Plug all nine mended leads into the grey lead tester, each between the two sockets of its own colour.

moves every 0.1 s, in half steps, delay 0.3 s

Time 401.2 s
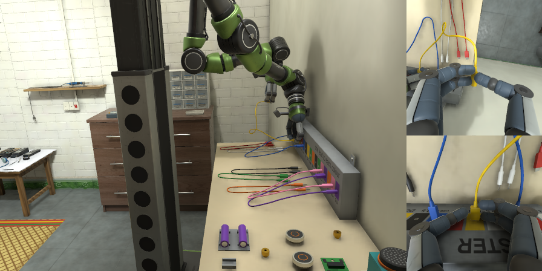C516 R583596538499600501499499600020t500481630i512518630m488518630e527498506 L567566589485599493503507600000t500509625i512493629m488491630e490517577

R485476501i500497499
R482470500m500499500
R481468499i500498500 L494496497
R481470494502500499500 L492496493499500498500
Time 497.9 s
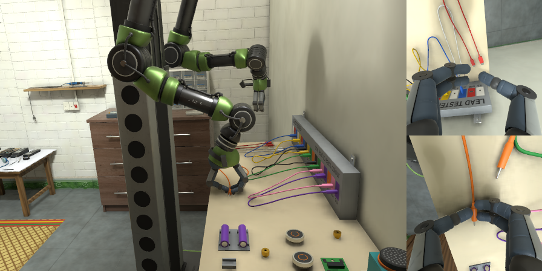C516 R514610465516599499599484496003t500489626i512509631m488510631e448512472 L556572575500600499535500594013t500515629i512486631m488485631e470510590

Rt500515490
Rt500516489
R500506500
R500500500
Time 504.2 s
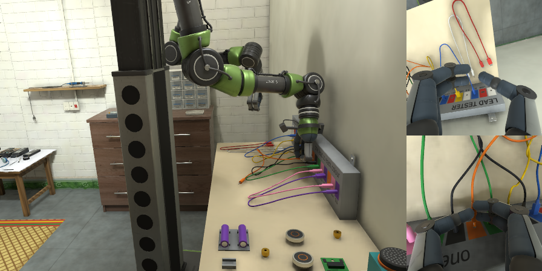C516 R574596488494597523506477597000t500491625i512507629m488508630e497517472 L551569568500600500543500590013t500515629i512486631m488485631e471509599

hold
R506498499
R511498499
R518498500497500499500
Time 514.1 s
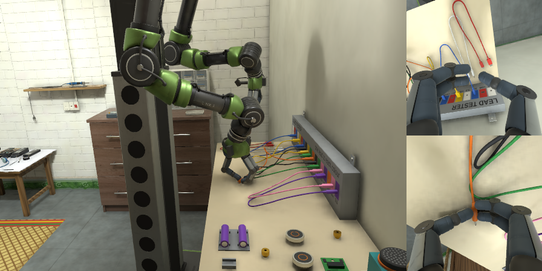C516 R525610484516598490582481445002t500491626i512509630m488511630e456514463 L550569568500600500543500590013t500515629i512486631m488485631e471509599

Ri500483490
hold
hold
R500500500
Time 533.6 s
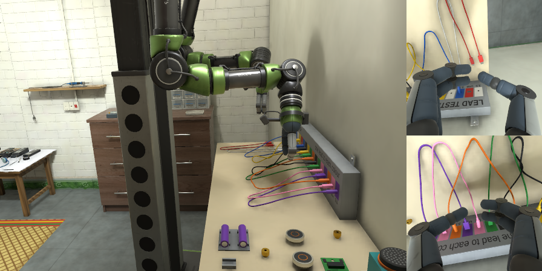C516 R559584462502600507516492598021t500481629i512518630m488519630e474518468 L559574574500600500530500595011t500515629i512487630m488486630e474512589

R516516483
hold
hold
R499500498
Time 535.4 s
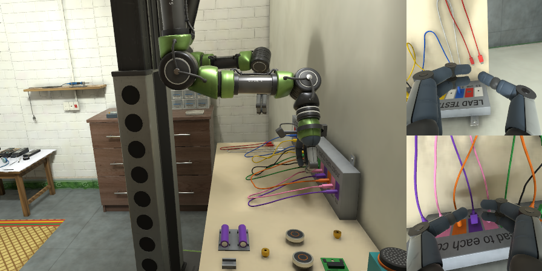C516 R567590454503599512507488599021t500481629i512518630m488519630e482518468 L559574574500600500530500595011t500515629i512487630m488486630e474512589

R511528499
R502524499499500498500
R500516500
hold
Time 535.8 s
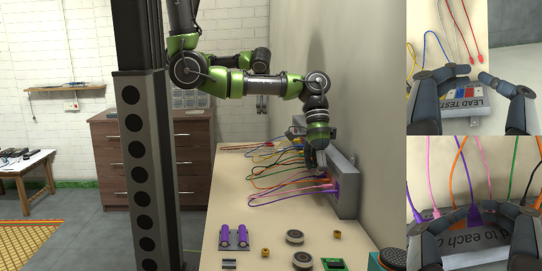C516 R573593454503599512507488599021t500481629i512518630m488519630e488518468 L559574574500600500530500595011t500515629i512487630m488486630e474512589

Rt500498501
hold
Rt500497502
hold
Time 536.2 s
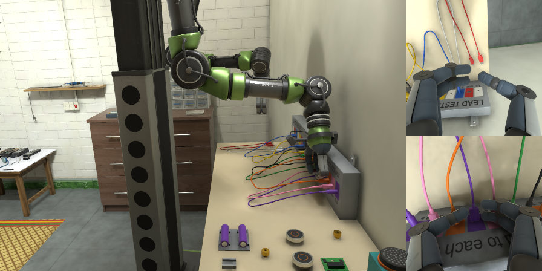C516 R574595454503599512507488599019t500482628i512518630m488519630e489518468 L559574574500600500530500595011t500515629i512487630m488486630e474512589

Rt500502502i500496500m500496500
Rt500503501i500495500m500495500
Rt500504501
Rt500499500i500495500m500495500
Ri500495500m500501500
Ri500495500m500501500
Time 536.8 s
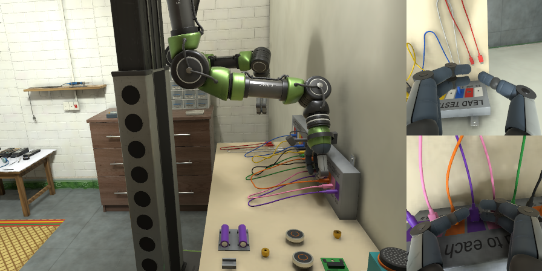C516 R574596454503599511507488599015t500484629i512516630m488516630e489518468 L559574574500600500530500595011t500515629i512487630m488486630e474512589

Ri500495500m500501500
Rt500499501i500495500
Ri500495500
Rt500501500i500499499m500498500
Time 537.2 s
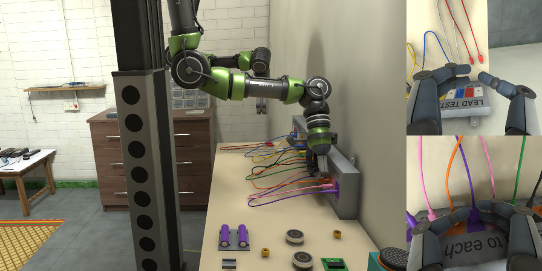C516 R574596454503599512507488599012t500484629i512510630m488515630e489518468 L559574574500600500530500595011t500515629i512487630m488486630e474512589

Rt500503499i500498498m500497499
hold
Rt500504499m500497499
Rt500504498i500497498
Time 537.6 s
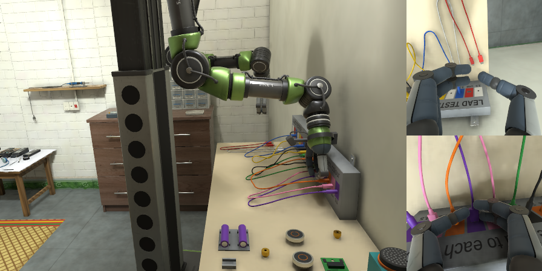C516 R574596454503599512507488599009t500485629i512507630m488514630e489518468 L559574574500600500530500595011t500515629i512487630m488486630e474512589

Rt500504498m500496498
Rt500505498i500496498
hold
Rt500506497i500495497m500495498
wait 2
R502500499t500507496i500493496m500494497
R504500500m500493497
R511500499t500508496
R515498499i500492496
R520498496t500509495m500492497
R525498496
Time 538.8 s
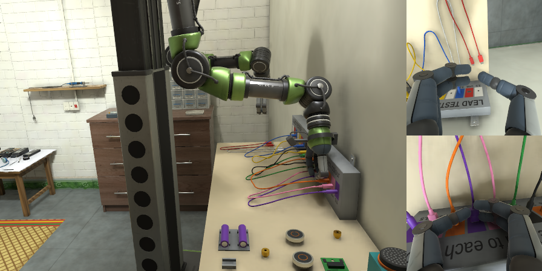C516 R574596454503599512507488599008t500486628i512508630m488514630e490518468 L559574574500600500530500595011t500515629i512487630m488486630e474512589

R528498494
R530498493t500510494i500491495m500491496
R528498494
R528498497t500510494i500489494m500490495
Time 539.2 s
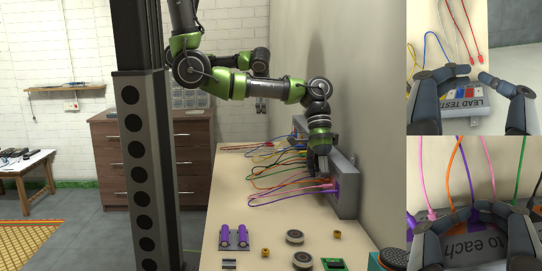C516 R574596453503599512507488599007t500487628i512508631m488514630e491518468 L558574574500600500530500595011t500515629i512487630m488486630e473512589

hold
R527500499t500511494i500488493m500489495
R522500499
R517500498t500511493m500488495
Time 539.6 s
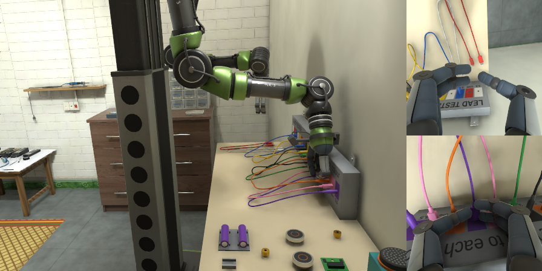C516 R575596453502599512507488599007t500488627i512508631m488514630e492518468 L558574575500600500530500595011t500515629i512487630m488486630e473512589

hold
hold
hold
hold
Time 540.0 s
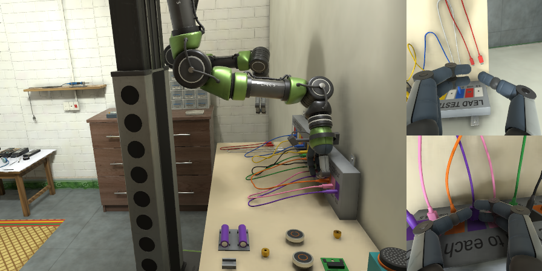C516 R575596453503599512507488599006t500488627i512508631m488514630e491518468 L558574574500600500530500595011t500515629i512487630m488486630e474512589

R513500500t500509495i500491495m500491496
R509500500t500503499i500497499m500497499
R504500500t500499500i500501500m500501500
R500502500t500498500i500502500m500502500
R496502500t500497500i500504500m500503500
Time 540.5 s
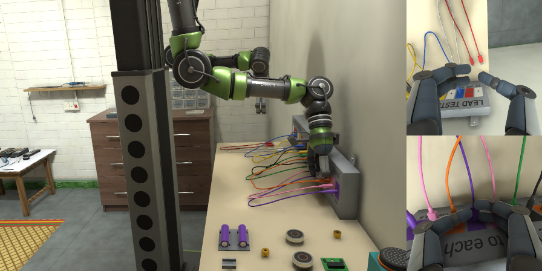C516 R575596453503599512507488599006t500488626i512508631m488514630e491518468 L558574574500600500530500595011t500515629i512487630m488486630e474512589

R492502502501500502500
Rt500498500
Rt500498500i500503501
Ri500501500m500502500
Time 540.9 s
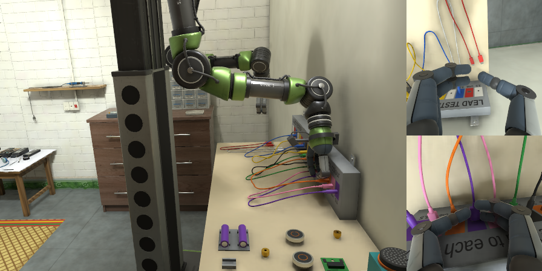C516 R574596453503599512506488599010t500486627i512509630m488516630e490518468 L559574574500600500530500595011t500515629i512487630m488486630e474512589

hold
hold
Rm500502501
Rt500500503i500496500m500498501
Rt500501503i500495500m500497501
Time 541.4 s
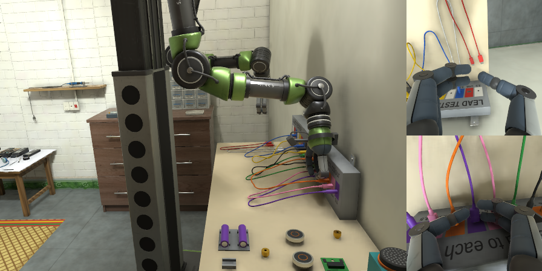C516 R574596454502599512507488599014t500484626i512513631m488517629e490518468 L559574574500600500530500595011t500515629i512487630m488486630e474512589

Ri500495500m500496501
Rt500498502i500495500m500496501
Rt500502499i500498498m500498499
Rt500510494i500492495m500492496
Rt500518487i500486490m500486491
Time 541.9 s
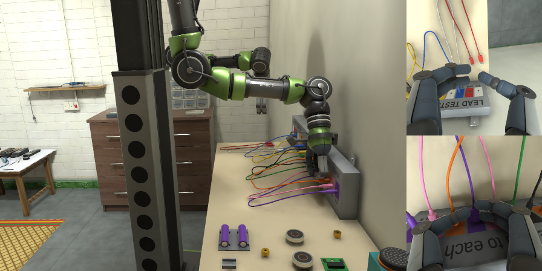C516 R574596454502599512507488599010t500485629i512508631m488515631e490518468 L559574574500600500530500595011t500515629i512487630m488486630e474512589

Rt500520486i500484490m500484491
Rt500518487
Rt500515490
hold
hold
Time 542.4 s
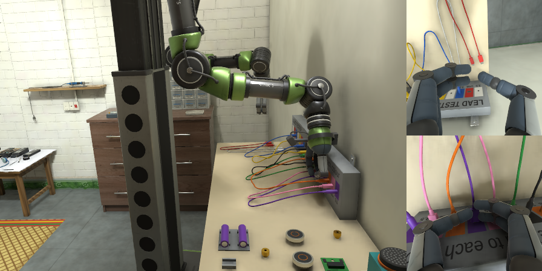C516 R574596454502599512507488599004t500489625i512508631m488513630e490518468 L559574574500600500530500595011t500515629i512487630m488486630e474512589

hold
R504502500
R511502499
R517502498
R526502498
R532502497
R539502497
R541504496
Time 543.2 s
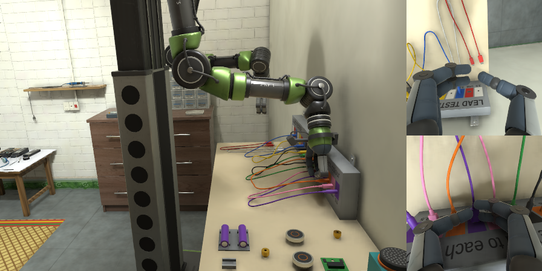C516 R574596453502599512507488599004t500489625i512508631m488514630e490518468 L558574574500600500530500595011t500515629i512487630m488486630e474512589

R541504496
R538504496
hold
hold
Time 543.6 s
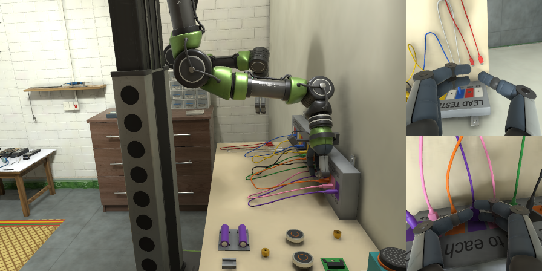C516 R574596453501599512507488599005t500489624i512508631m488514630e493517468 L558574574500600500530500595011t500515629i512487630m488486630e473512589

R535502497
R528502497
R520502499
hold
R520502499
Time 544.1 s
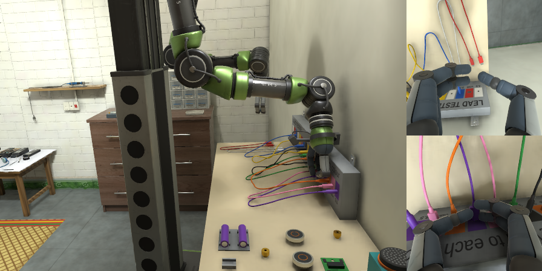C516 R574596453501599512507488599005t500490624i512508631m488514630e493517468 L558574575500600500530500595011t500515629i512487630m488486630e474512589

hold
hold
R511504499
R501504502
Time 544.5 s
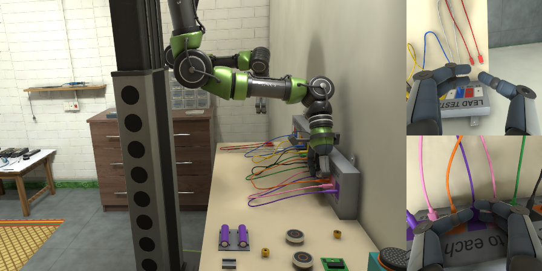C516 R574596453502599512507488599005t500489624i512508631m488514630e492518468 L558574574500600500530500595011t500515629i512487630m488486630e474512589

R494504501
R489504501
hold
hold
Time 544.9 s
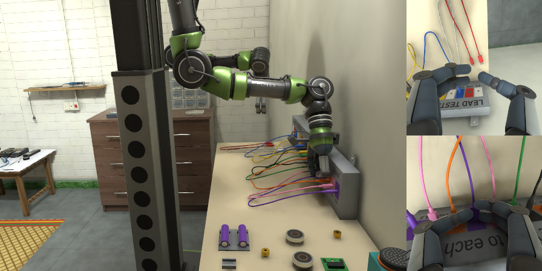C516 R574596453502599512507488599005t500489625i512508631m488514630e491518468 L558574574500600500530500595011t500515629i512487630m488486630e474512589

R490504503
hold
hold
Rt500508496i500491495m500492496
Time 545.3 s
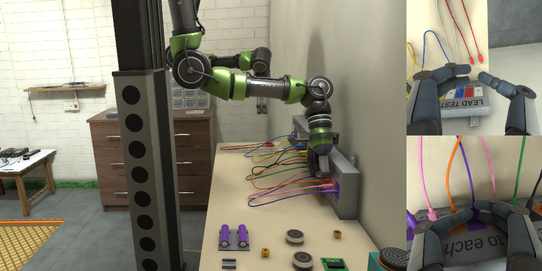C516 R574596453503599512506488599005t500489625i512508631m488514630e490518468 L559574574500600500530500595011t500515629i512487630m488486630e474512589

Rt500499500i500499500m500499500
Rt500498500i500501500m500501500
Rt500497500i500503500m500503500
Rt500496501i500505500m500504500
Ri500504500
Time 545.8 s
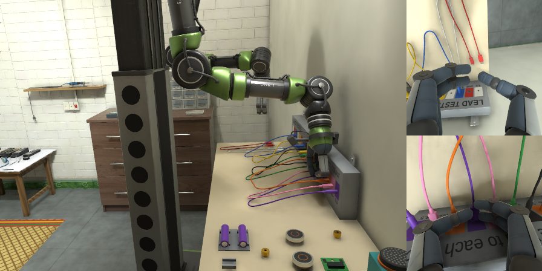C516 R574595454503599512507488599005t500489625i512508632m488514630e490518468 L559574574500600500530500595011t500515629i512487630m488486630e473512589

hold
hold
R500500500t500502500m500503501
R503498501
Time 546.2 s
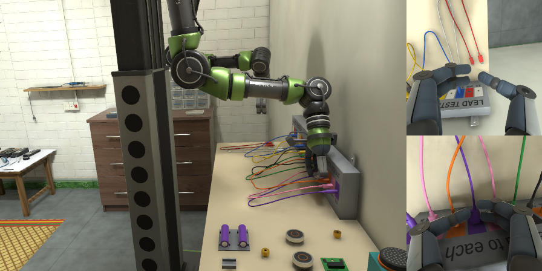C516 R573596454502599512507487599012t500485625i512512632m488516630e489518468 L559574574500600500530500595011t500515629i512487630m488486630e473512589

R504494500
R504488500
R504480500
R504472500m500499500
R496464505t500498502i500505499m500498500
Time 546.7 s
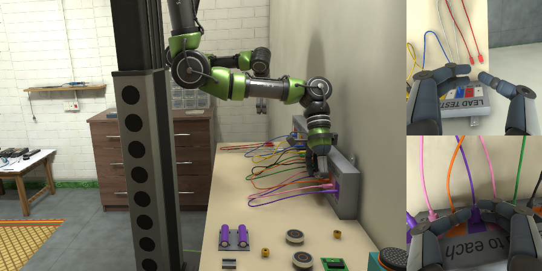C516 R574596453502599513507487599012t500487625i512513632m488518630e490518468 L559574574500600500530500595011t500515629i512487630m488486630e474512589

R482462514496498497500t500496503
R465462532496496497500t500496503
R453464557495492498500t500497503
R442466583495488498500t500498502
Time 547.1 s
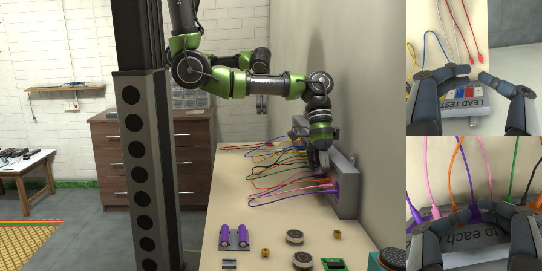C516 R574591454502599512507488599013t500486626i512515631m488518630e490518468 L559574574500600500530500595011t500515629i512487630m488486630e474512589

R435470604493484499500
R432472615493484499500
R433474612493484499500
R441478602495486498500
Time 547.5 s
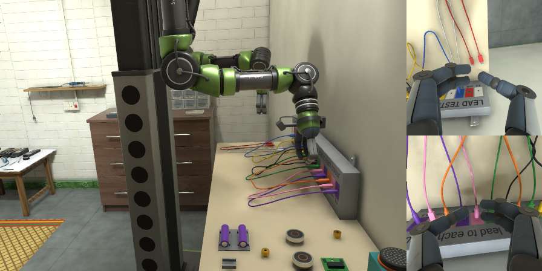C516 R566585465503600509501491600018t500482629i512518631m488517630e479518468 L559574574500600500530500595011t500515629i512487630m488486630e474512589

R449482588496488500500
R459486569497490499500
R471488552
R479494534500496500500
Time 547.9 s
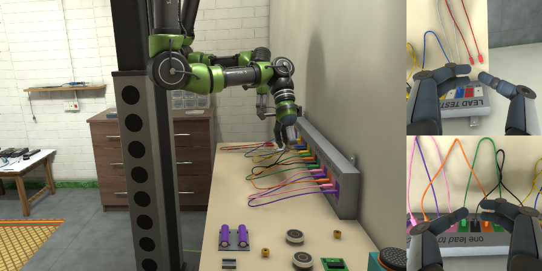C516 R557582480504600505494495600018t500482629i512518631m488517630e474518466 L559574574500600500530500595011t500515629i512487630m488486630e474512589

R487496518
hold
hold
hold
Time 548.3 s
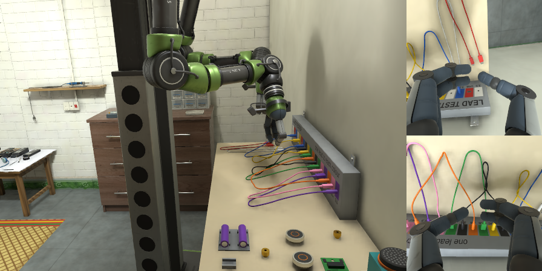C516 R552580488504600504490497599018t500482629i512518631m488517630e472517463 L559574574500600500530500595011t500515629i512487630m488486630e474512589

B500501501
B499509511
B497522527
B494536545
B492546556
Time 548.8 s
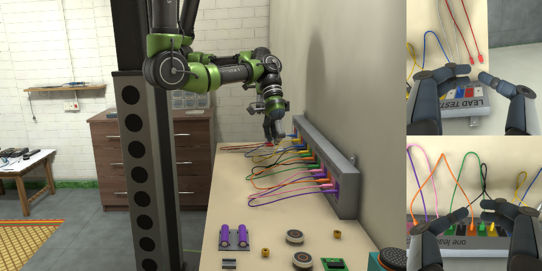C516 R552580488503600504490496599018t500482629i512518631m488517630e472517463 L559574574500600500530500595011t500515629i512487630m488486630e474512589

B492549559
R497498508 B493545554
B495534542
B497519524
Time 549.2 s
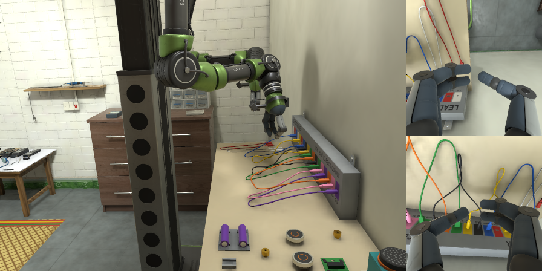C516 R557580510503600505478496597018t500482629i512518631m488517630e481518477 L553574597500600501519499598011t500515629i512487630m488486630e466512602

hold
hold
hold
hold
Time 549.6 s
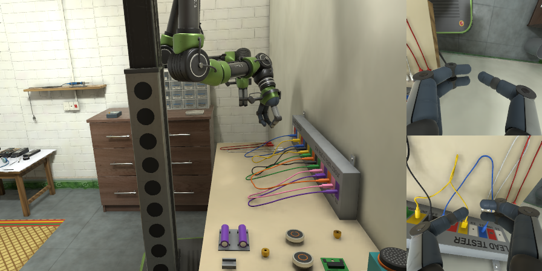C516 R558580539502600504466497594018t500482629i512518631m488517630e487517494 L544575625500600499506501600011t500515629i512487630m488486630e458512617

hold
hold
hold
hold
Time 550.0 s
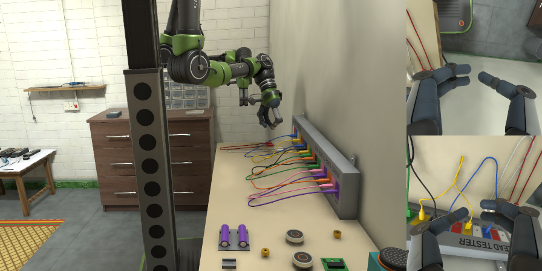C516 R558580536502600505466496594018t500482629i512518631m488517630e487517493 L544574621500600501506499600011t500515629i512487630m488486630e458512615

hold
hold
hold
L498500501
